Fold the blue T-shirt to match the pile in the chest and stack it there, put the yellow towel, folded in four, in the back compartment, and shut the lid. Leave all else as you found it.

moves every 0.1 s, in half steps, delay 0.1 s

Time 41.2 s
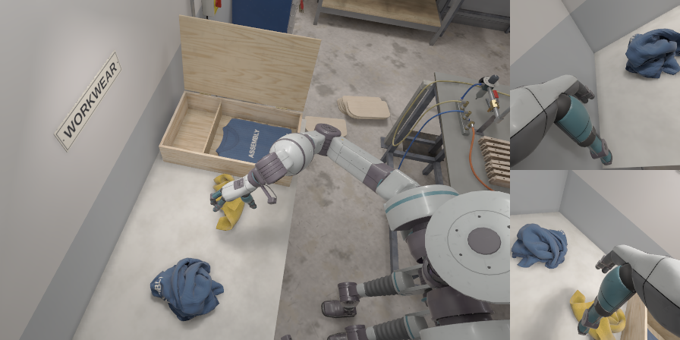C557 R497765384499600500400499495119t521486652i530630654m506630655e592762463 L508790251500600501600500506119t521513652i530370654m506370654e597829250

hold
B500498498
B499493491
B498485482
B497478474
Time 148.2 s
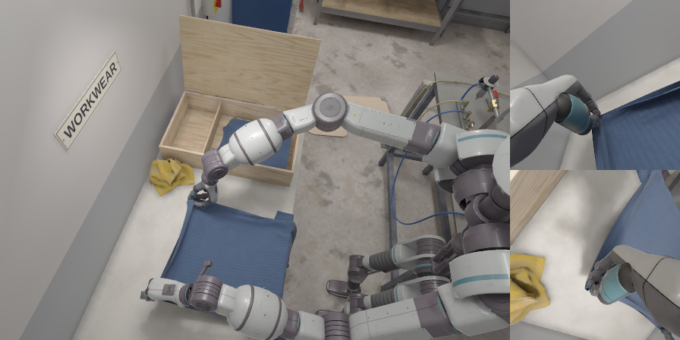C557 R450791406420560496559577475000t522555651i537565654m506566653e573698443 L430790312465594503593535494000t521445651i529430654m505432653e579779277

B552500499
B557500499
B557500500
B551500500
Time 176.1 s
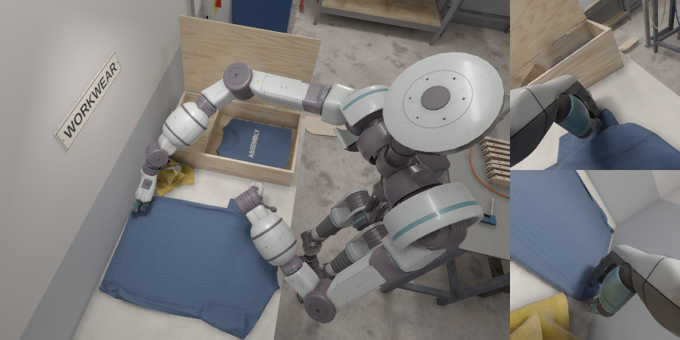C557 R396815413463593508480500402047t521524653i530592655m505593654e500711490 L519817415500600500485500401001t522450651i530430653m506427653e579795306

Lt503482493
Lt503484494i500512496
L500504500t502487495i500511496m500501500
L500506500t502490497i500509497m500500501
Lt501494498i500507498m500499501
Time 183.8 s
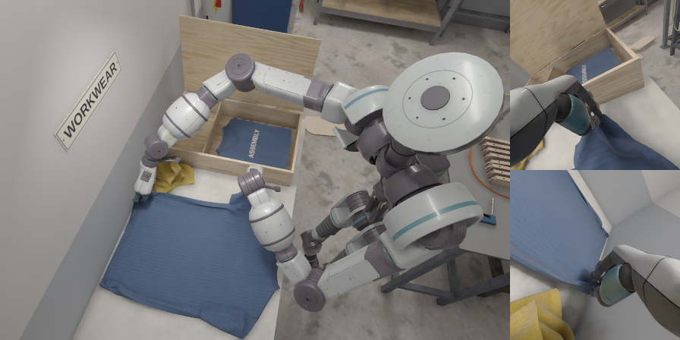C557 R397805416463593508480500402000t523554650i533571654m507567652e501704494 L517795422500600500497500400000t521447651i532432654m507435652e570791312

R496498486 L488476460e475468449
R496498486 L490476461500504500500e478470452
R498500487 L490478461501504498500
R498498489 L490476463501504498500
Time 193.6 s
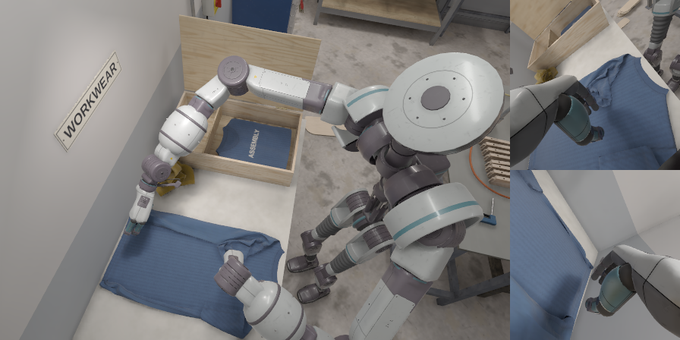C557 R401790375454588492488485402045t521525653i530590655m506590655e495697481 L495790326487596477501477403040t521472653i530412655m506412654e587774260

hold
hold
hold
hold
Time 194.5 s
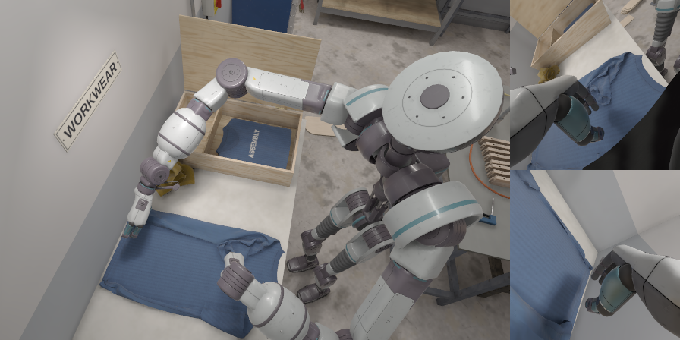C557 R399791371454588492488485402045t521525653i530591655m506591655e493697476 L495791323484596479505479402041t521472653i530411655m506411654e592778261

R480512440504502501500 L511512455512488513500m500499500
R481514445503502503500t500499500 L510514459511488512500i500499500m500499500
R479508444502502505500 L508512458511486512500
R481512445503502503500m500501500 L511514457511486512500t500501500i500498500m500499500
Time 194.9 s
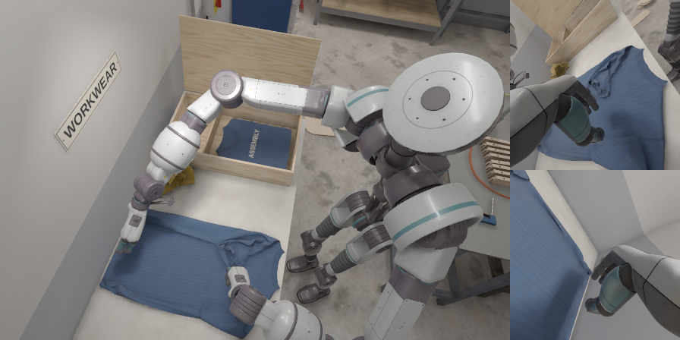C557 R394794357452588495487487402047t521524653i530592655m506592655e488696458 L498794312476596487517491402044t521474653i530410655m506410654e610781257

R480512440 L511514457512488513500
R480512442503500503500t500499500i500501500 L511514455512488513500t501502500m500499500
R480512442503502503500 L511514457511488512500m500499500
R481514445503502503500 L510514459511488512500i499499500m500499500
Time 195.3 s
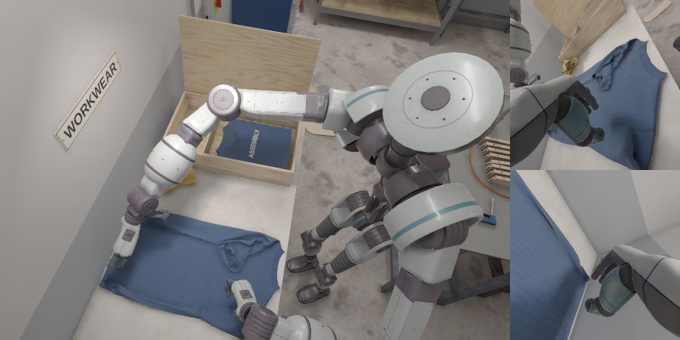C557 R390796344451587497486489402049t521524653i530592655m506593655e486700443 L500797303469595493527502404046t521475653i530409655m506409654e624782255

R481514445503502503500 L511516457511488512500t500501500m500499500e563512509
R479520446503500503500 L513520458511488512500
R478524448 L510526459506492508500
R477534456 L510534459
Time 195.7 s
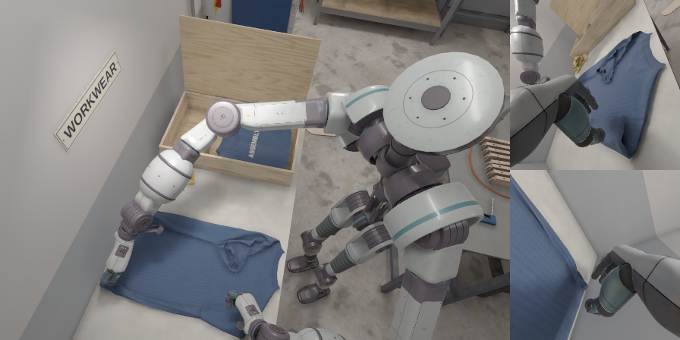C557 R385799333450586499486491401049t521523653i530593655m506593655e487709429 L502801293461592497534512407048t522476653i529408655m506408654e635784256

R475536457 L507538460500500500500
R477538462 L509536461
R487528476 L507524475
hold
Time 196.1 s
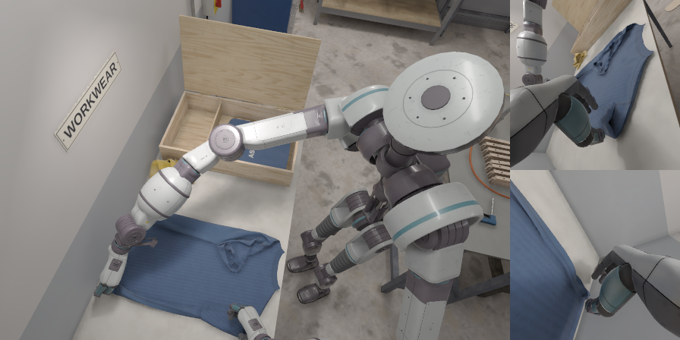C557 R381807324450587499486491401049t521523653i530593655m506593655e491722416 L503808285461592497535512407048t522476653i529408655m506408654e640783255

hold
hold
R501506503500502500500
hold
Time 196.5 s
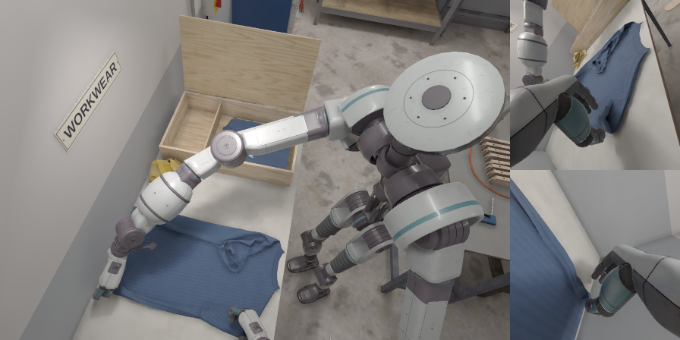C557 R380808324449586499486491402049t521523653i530593655m506593655e491722416 L504809285461592497535512407048t522476653i529408655m506408654e640783255

hold
L501500498
L500500500
R500498500
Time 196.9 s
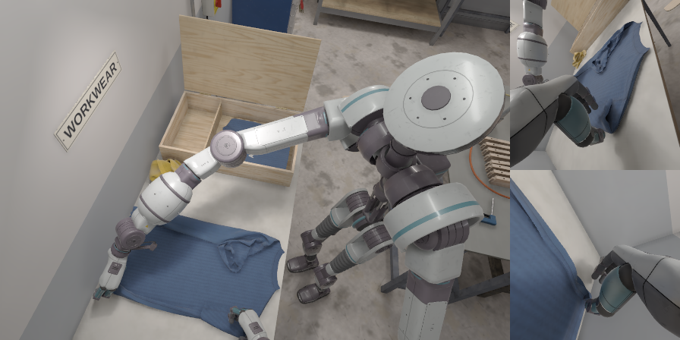C557 R380808324449586500485491402049t521523653i530593655m506593655e491721416 L504809285461592497535512407048t522476653i529408655m506408654e640783255

hold
hold
R498502499
R498506499 L501504498
R498512499 L501506498
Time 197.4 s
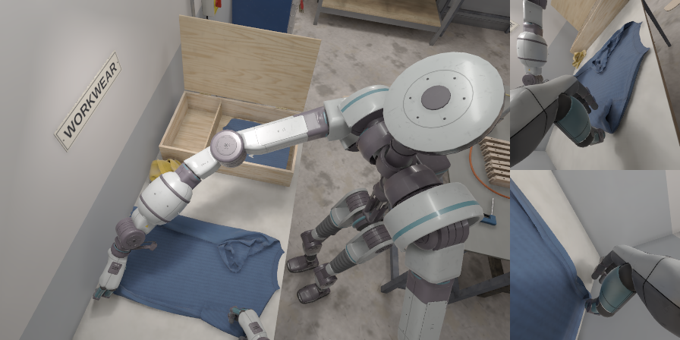C557 R380807324449586500485491402049t521523653i530593655m506593655e492722415 L503809285461592497535512407048t522476653i529408655m506408654e640783255

R498514499 L501506498
R499512497 L501504498m500499500
R496508499 L501506498
R498510499 L501506498
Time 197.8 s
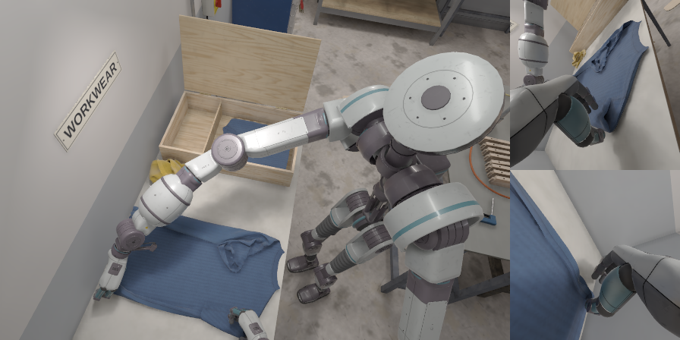C557 R380810324449586500485490402049t521523653i530593655m506593655e493725413 L503810284461592497535512407048t522476653i529408655m506407654e640783256

R498512499 L501506498
R498512499 L501506498
R498512499 L501506498t500501500i500499500
R496510499 L501506498
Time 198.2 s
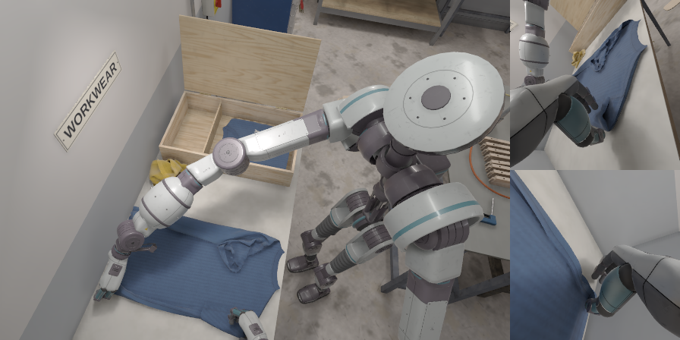C557 R379813324449586500485491402049t521523653i530593655m506593655e494728410 L504811284461592497535512407049t522476653i529408655m506407654e640783256

R497510497502498501500 L501506498
R499512497 L501506498
R498514499500500500500 L501506498
R498510499 L499506497
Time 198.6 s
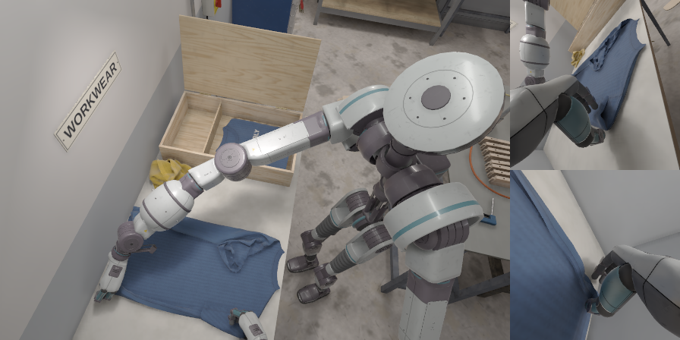C557 R379815323449586500486491401049t521523653i530593655m506593655e496731406 L504813283461592497535512407050t521477653i529407655m506407654e641783256

L501508498
L500510500
Rt501500500 L500512500
R499502502 L500512500
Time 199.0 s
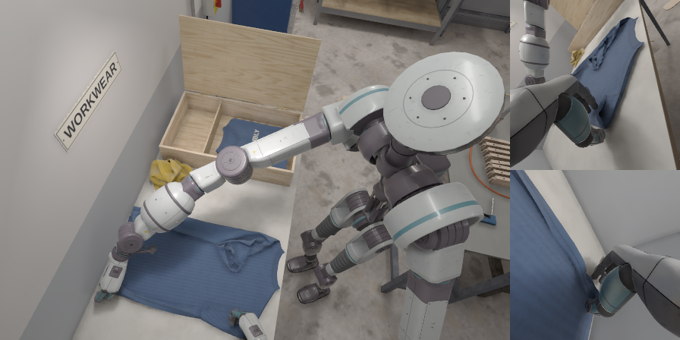C557 R379816323449586500486491401049t520523653i530593655m506593655e497731405 L504814283461592497535512407050t521477653i529407655m506407654e641784256

Rt502499500 L500512500
L500510500
L498510499
L498500499
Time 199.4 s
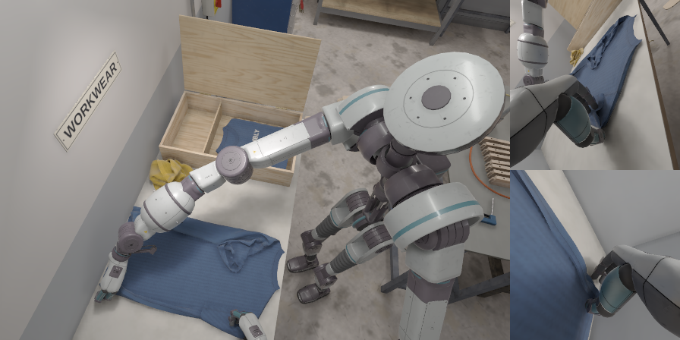C557 R379816323449586500486491401049t521523653i530593655m506593655e497731405 L504816283461592497535512407049t521477653i529407655m506407654e641784257

hold
L498500499502500501500
R498500499t502499501
hold
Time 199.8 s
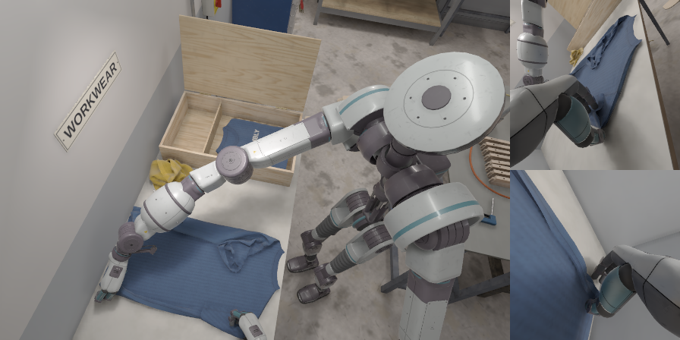C557 R379816323449586500485491401050t521523653i530593655m506593655e497731405 L504816283461592497535512407050t521477653i529407655m506407654e641784257

hold
Lt501498500i500502500m500502500
L498502499t501495500i500504500
Lt501486498i500509498m500505499
Lt502483497i500511498m500506499
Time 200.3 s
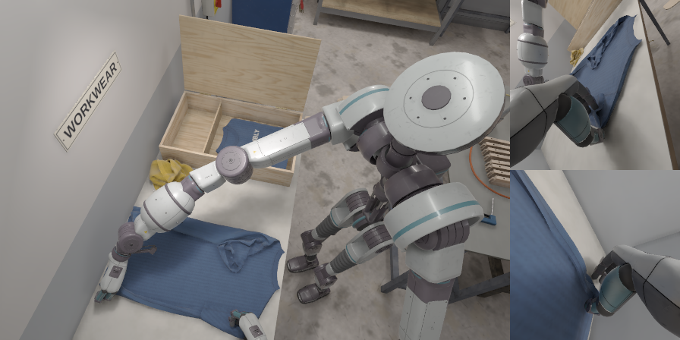C557 R379816323449586500486491401050t521523654i530593655m506593655e497731405 L504816283461592497535512407041t521472653i529412654m506409654e641784257

Rt502500500 L497502501t501490499i500507499m500504499
L496502499t500499500i500502500m500502500
L496502499t499504502i500499501
L498504499t499505502m500501501
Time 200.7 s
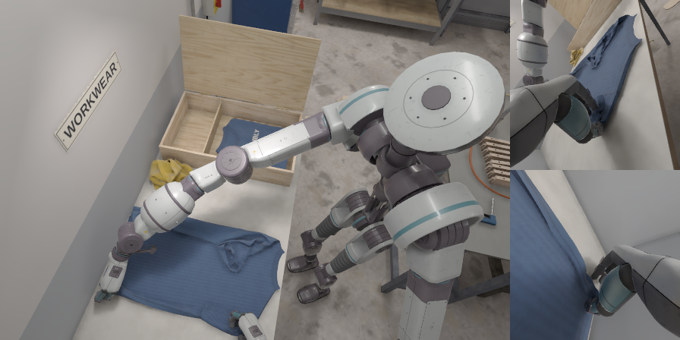C557 R379816323449586500486491401050t522523654i530593655m506593655e497731405 L503817283461592497535512407028t522464652i529418654m506414654e641784257

Lt499503501
Rt501499500 Lm500502500
Rt501499500 L498506499
Rt501499499 Lt500505501i500498500m500499500
L498504499t500507501i501496500m500497500
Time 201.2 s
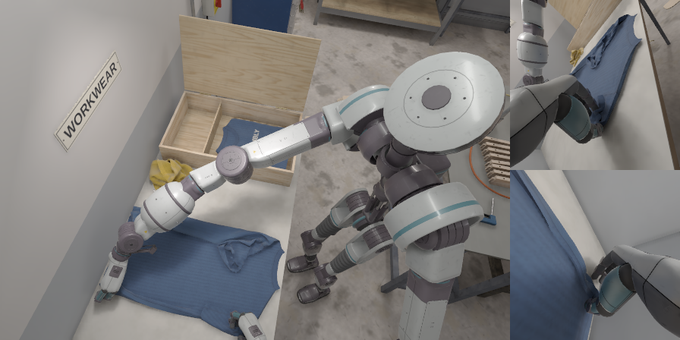C557 R379816323449586500486491401050t522523653i530593655m506593655e497731405 L503817283461592497535512407028t521464652i529417654m506415654e641784257

Lt500508501i501495500
L499504497t500509501i500495501m500498500
Lt501508501
Lt501503501i500502500m500502500
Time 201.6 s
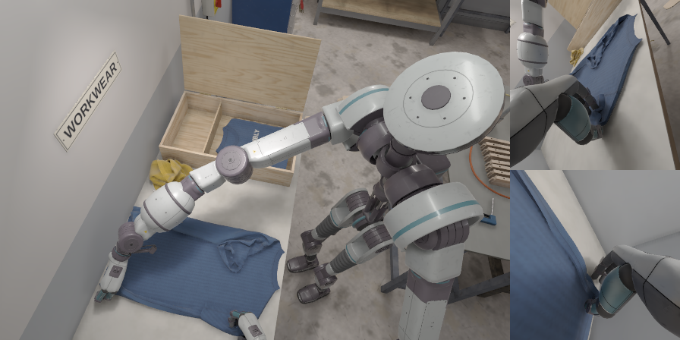C557 R379816323449586500486491401050t522522652i530593655m506593655e497731405 L503817284461592497535512407037t520469652i530411655m506412654e641784257

Rt501500501 Lt501497500i500503499m500501500
Lt502489498i500507498m500503499
Lt503478494i500513497m500506498
Lt504468490i500519495m500510497
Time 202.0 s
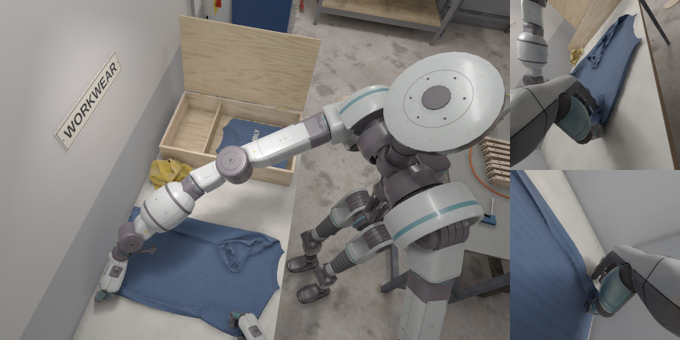C557 R379816323449586500486491401050t522522653i530593655m506593655e496731405 L503817283461592497535512407021t522459651i530419653m506416653e641784257

Lt502481494i500513497
L498502499t500496500i500505499m500504500
L498504499t499504502i500502500m500500501
Lt499506503i500501501m500499502
Li500500501m500500501
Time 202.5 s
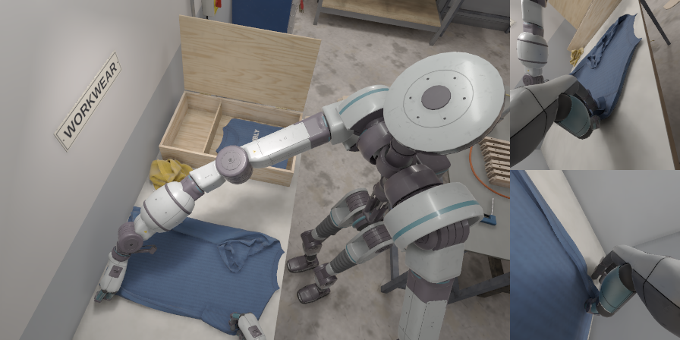C557 R379816323449586500486491401050t522523653i530593655m506593655e497731405 L503817283461592498535512407005t522449649i530425652m506422652e641784257

Lt500504502i500499501
Rt500501500 Lt500503502
Lt500503501m500500501
Lt500505501i500497501m500499501
Lt500509501i500495502m500498501
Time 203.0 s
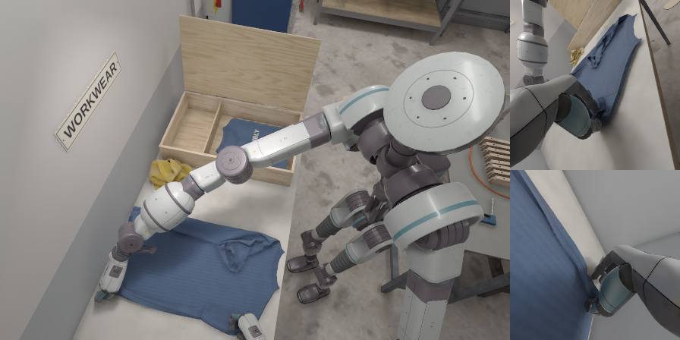C557 R379816323449586500486491401050t521523653i530593655m506593655e497731405 L503817283461592498535513407012t522456652i530425653m506422654e641784257

L498506499t500509502i500494502m500497501
Rt500499500 Lt500509501m500498500
Rt500499500 L500506500t500508501i500495501m500499500
Lt500503501i500500501m500502500
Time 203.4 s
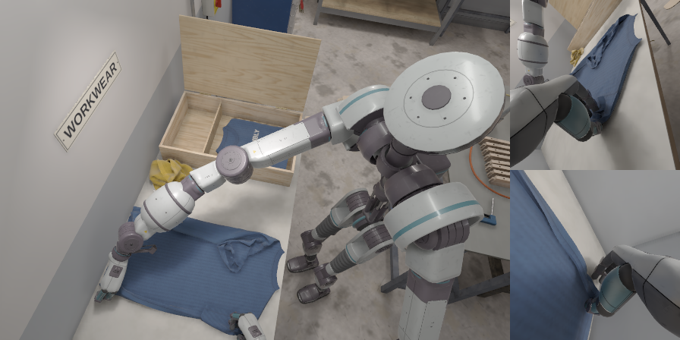C557 R379816323449586500486491401050t521523653i530593655m506593655e497731405 L503817283461592498535512407022t521462652i530421654m506419654e641784257

Lt501497500i500502500
Lt502488498i500507498m500504499
L500504500t503480495i500513496m500506498
L500504500t503475491i500517494m500508496
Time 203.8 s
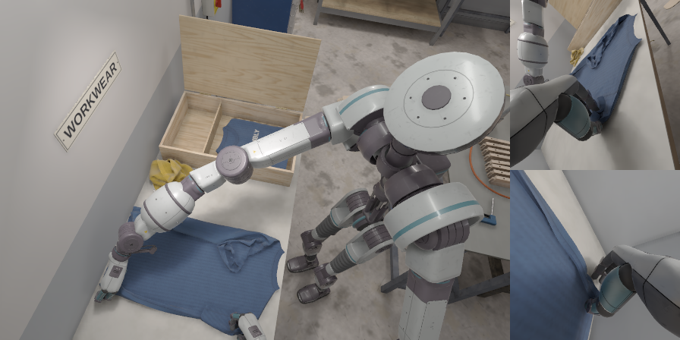C557 R379816323449586500486491401050t521523653i530593655m506593655e497731405 L503817283461592498535512407007t522452651i529426653m506424654e641784257

Lt502482493i500514495m500507497
R500502500 L499504497t502480491i500516494m501507497
Lt502479491i500517494
Rt501500500 Lm500506499
L500506500t502480492m500505499
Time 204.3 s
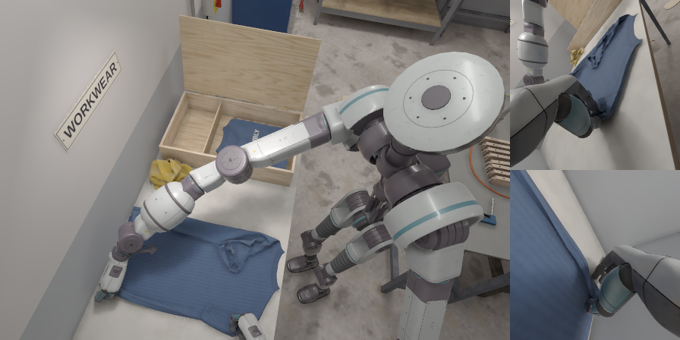C557 R379816323449586500486491401050t521523653i530593655m506593655e496731406 L503817283461592498535513407000t523448650i530428653m506429651e641784257

Lt502477490i499519493m500507498
Li498520493
Lt502476489i498520492m500507497
L501506498t502475489i499521492
Lm501507497
L498504499t503474488
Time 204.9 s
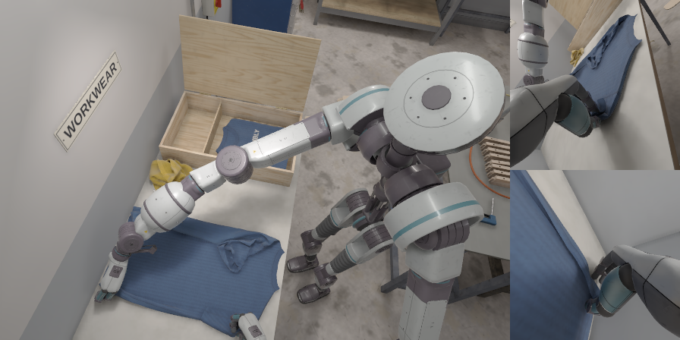C557 R379816323449586500486491401050t521523653i530593655m506593655e497731406 L503817283461592498535513407000t523448651i529428654m506431652e641784257

Li499522491m501507497
hold
Lm500507497
hold
Lt503473488
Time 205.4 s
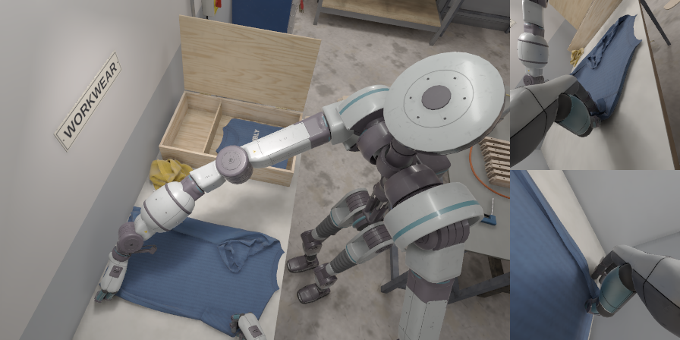C557 R379816323449586500486491401050t521523653i530593655m506593655e496731406 L503817283461592498535513407000t522448651i528428654m506431652e641784257

Rt501503500i500498500m500498500 Lm500507497
Rt501505499i500496499m500497499
Rt501512498i499491498m500495498 Li501523491m501508497
Rt500500501i500499500m500499500 Lm501508497
Rt500500501i500500501m500498501
Rt500506499i500496500m500497500 Lt503472487i499523490
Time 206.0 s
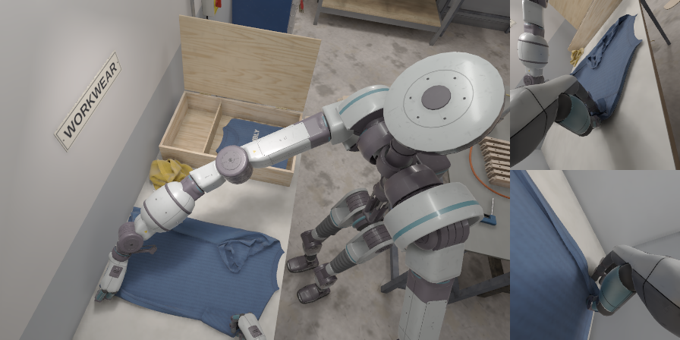C557 R379816323449586500486491401039t522529653i530588654m506589654e497731406 L503816283461592498535513407000t523448651i530429655m506432653e641784257

Rt502521495i500486497m500492498 Lm500508496
Rt500499500i500501500m501500500
Rt499495502i500503501m500500501
Rt499498501i500500501m500500501
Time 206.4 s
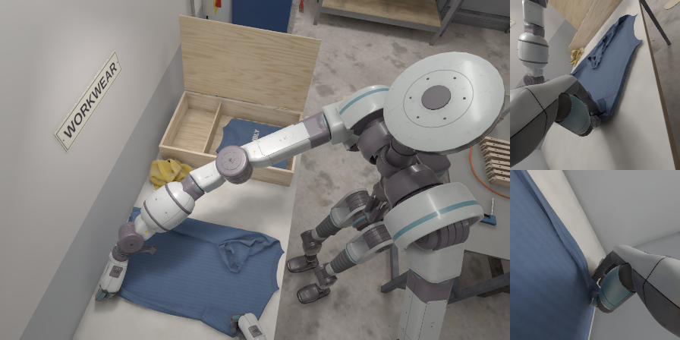C557 R379816323449586500486491401027t522537652i530583654m506585654e497731406 L503817283461592498535513407000t522448651i529429654m506433653e641784257

Rt501515497i500489498m500494499
Rt503528492i500481495m500490497
Rt503529489i500481493m500488496
Rt502519492i499487495m500491497
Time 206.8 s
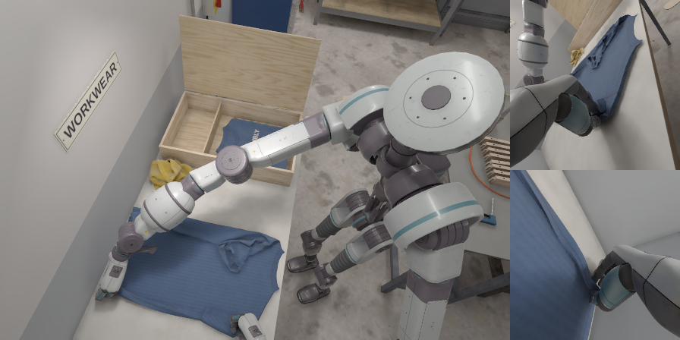C557 R379816323449586500486491401003t523552648i530571651m506578652e497731406 L503817283461592498535513407000t522449651i529429654m506433653e641784257

Rt502516494i499487496m500494499
Rt502516493i499486495m500496499
Rt503518493i500484495m500496500
Rt503519492i500482494m500495499
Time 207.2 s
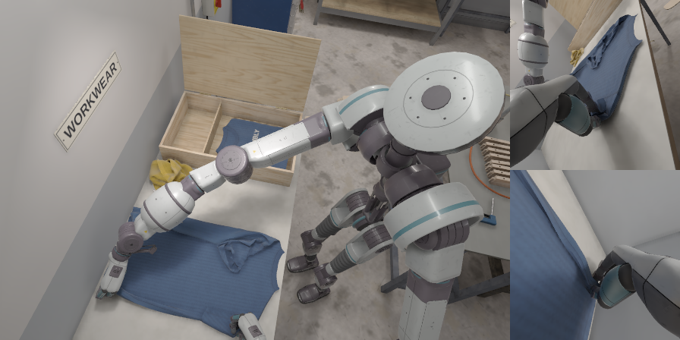C557 R379816323449586500486491401000t522554648i529572652m506571651e497731406 L503817283461592498535513407000t522449651i529429654m506433653e641784257

hold
Rt503520492i499480493m501495499
Rt503521491m501495499
Rt503522490i499479492
Rt503523490m500494498
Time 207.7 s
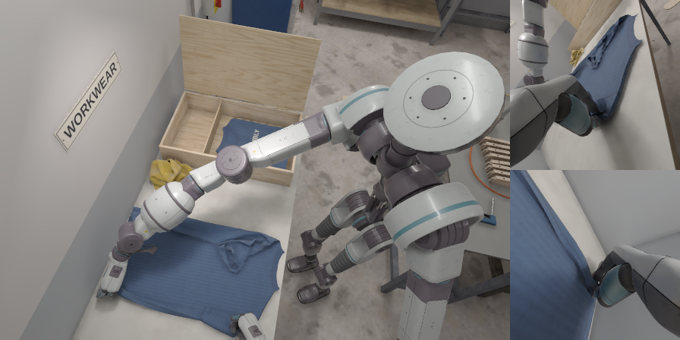C557 R379816323449586500486491401000t522553650i529572654m506568652e497731406 L503817283461592498535513407000t522449651i529429654m506433653e641784257

hold
Rt503524489i500478491
Ri500477491m500494497
Rt503524489
Rt503523490i499479491
Rt502517494i498483494m501497499
Rt501510497i498487496m500499500
Rt501508497i498488496
Rt501510496i499487495
Rt502511496m500498500
Rt502515494i499484494m501497499
R497500501t503519492i499482492m501495498 L500502500
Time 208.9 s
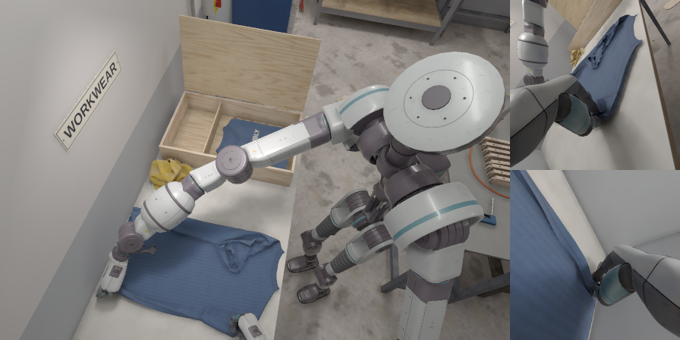C557 R379816323449586499486491401000t522553651i530571655m506567653e496731406 L503817283461592498535513407000t522448651i529429654m506433653e641784257

R499496504t503522490i499480491m501494497 L501492504
R499490504t503524489i499478491 L501484509
R500486506t503522490i498480491 L502478511t503473488i500522491m501507497
R502486507t502516494i498484494m500497499 L504476512t502480492i500518493m501504498
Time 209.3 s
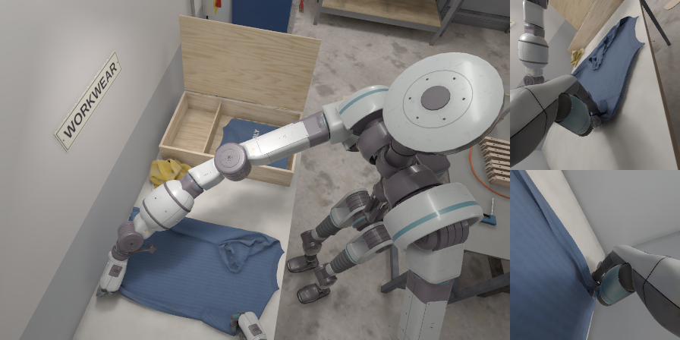C557 R379814324449586500486491401000t522553651i531570655m506567653e495729409 L503814285461592497535512407000t522449651i529429655m506433653e641784256

R501488509t501509497i498489496m500499500 L504478512t501486495i500513495m500502499
R504490508 L503476516t501489496i500512496
R502490511 L503476522498504499500m500502499
R501488515m500498499 L505474527496508499500
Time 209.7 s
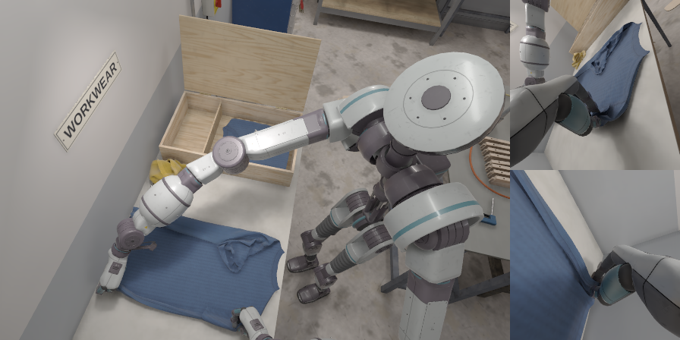C557 R379811326449586500485491401000t521553651i531571655m506567653e493726414 L504808288461592497534512407000t522449652i529429655m506432653e640783255

R503488516 L506472532494508498500
R504490518 L506472532495508496500
R505490517 L506472532497508497500
R503488516 L506474532496508499500
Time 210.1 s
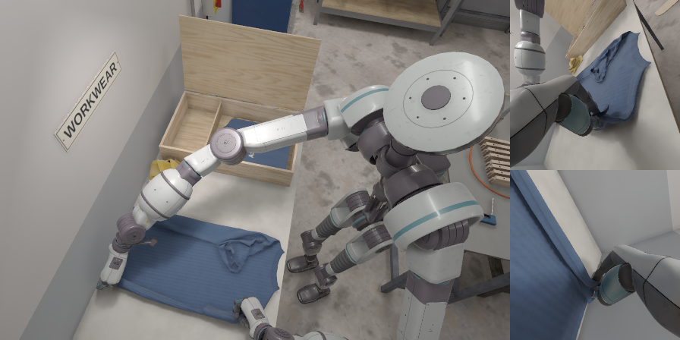C557 R380809330449586500485491401000t521553651i530571655m506567653e491722421 L506802295462592496528507404000t523449652i529429655m506432653e637781253

R502490518 L507476534496508499500
R504492518501500498500 L507480534497510497500
R504494520503500497500 L507486536499510497500e479504505
R502496520503502497500 L506490538499510497500
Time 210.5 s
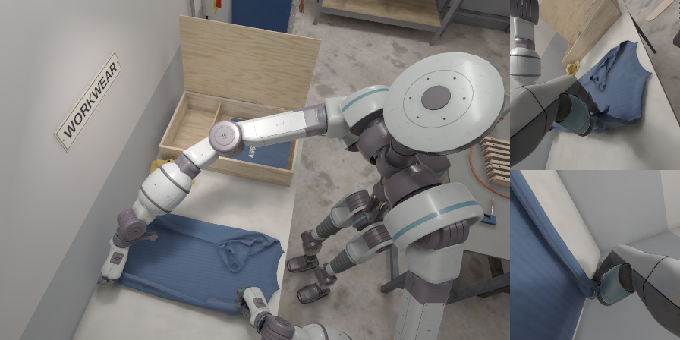C557 R380806334450586500485492401000t521553651i530571655m506567653e489718426 L507798302463593496522504403000t523449652i529429655m506432653e633781253

R504500520503502497500 L508496539497510497500
R504498520501502496500 L508496539497510497500
R503496522501502496500 L508498539497510497500
R504500520503502497500 L506500538498508495500
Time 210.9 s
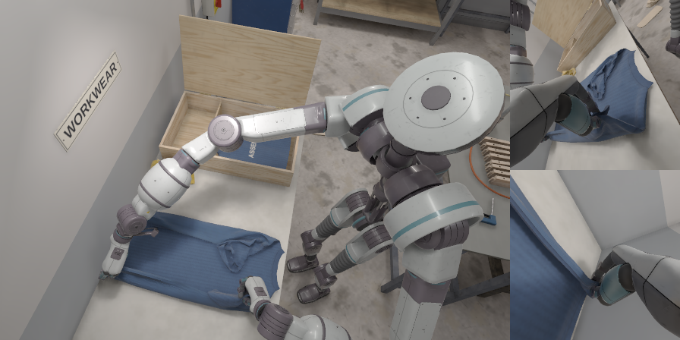C557 R381806338452587503483494402000t521553651i530571655m506567653e488715429 L509797311464593496515502401000t523449652i529429655m506432653e629782254

R504500520503502497500 L506500538498508495500
R504502518503502497500 L506502538499510497500
R502502520 L507508534501510498500
R502504520503500497500 L508514532501508496500
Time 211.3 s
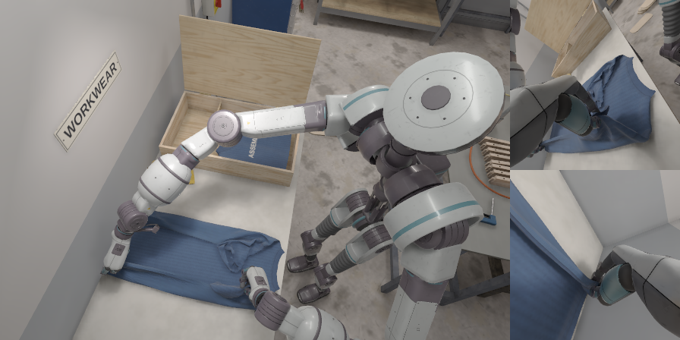C557 R382806342453588505482496402000t521553651i530571655m506567653e488712432 L510797319466594497508500400000t523449652i529429655m506432653e625783256

R504506518503502497500 L506516532501508498500
R505506517503502499500 L504516531501508498500
R505508517503502499500 L505516529501508498500e490512518
R504508518503502497500 L507516530501508498500
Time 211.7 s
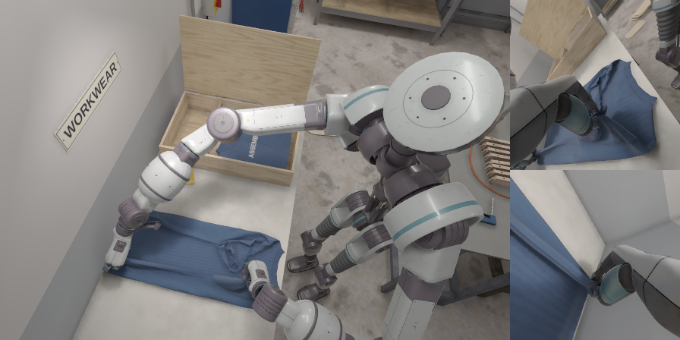C557 R383808346454589507481498402000t521553651i530571655m506567653e487711434 L511801326468595499502500400000t523449652i529429655m506432653e623785259

R502508518 L506518532499508497500
R502508518503500499500 L505522529499508497500
R502512518 L505524527501506498500
R503510516501500498500 L507528528501506498500
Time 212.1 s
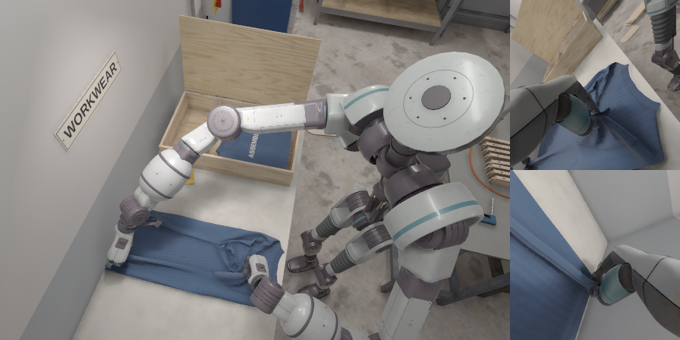C557 R383810350455589509481500402000t521553651i530571655m506567653e487711436 L512805332469595501497500400000t523449652i529429655m506432653e621787262

R504512514499502496500 L506528525500504500500
R502510511 L505524521500504500500
hold
L499502502
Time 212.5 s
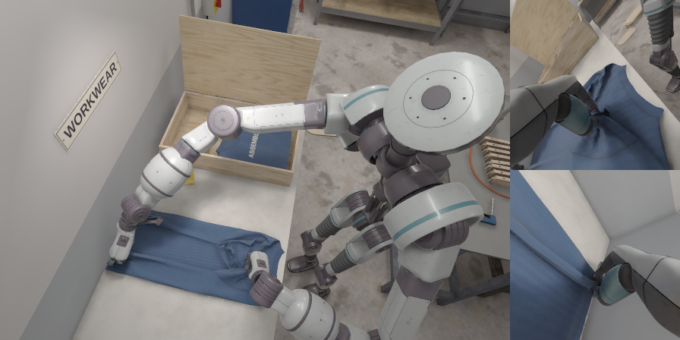C557 R384812353457590509480500402000t521553651i530571655m506567653e488712437 L513810336469595501494500400000t523449652i529429655m506432653e621789264

hold
hold
hold
hold
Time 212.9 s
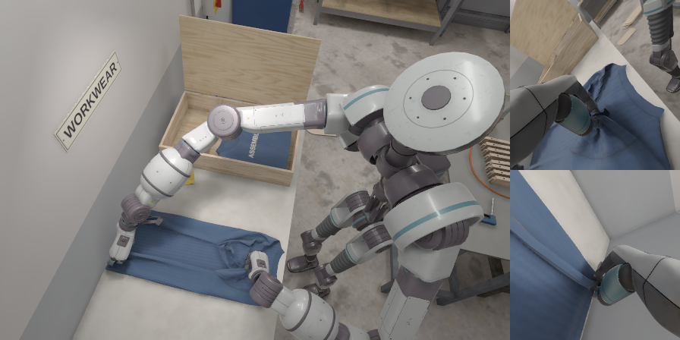C557 R384812352457590509480500402000t521553651i530571655m506567653e488712437 L513810336469595502494500400000t523449652i529429655m506432653e621789264

L501500503
hold
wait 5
R502502507 L501500509
R502502511500498500500 L503502516
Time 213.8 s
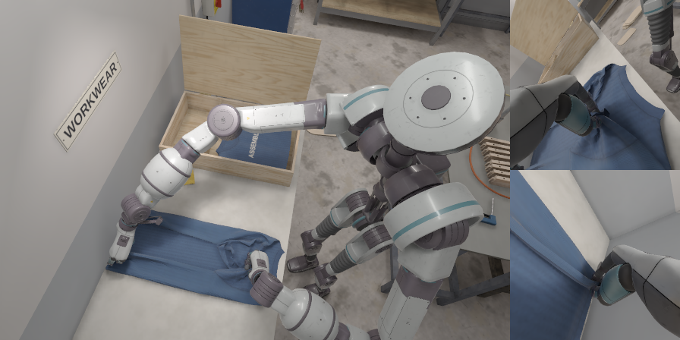C557 R384812353457590509480500402000t521553651i530571655m506567653e488712437 L513810337469595502494500400000t523449652i529429655m506432653e621789264

R502502513 L504502520
R502502513 L505502521
R503504510 L505504517
R502504507 L504506514
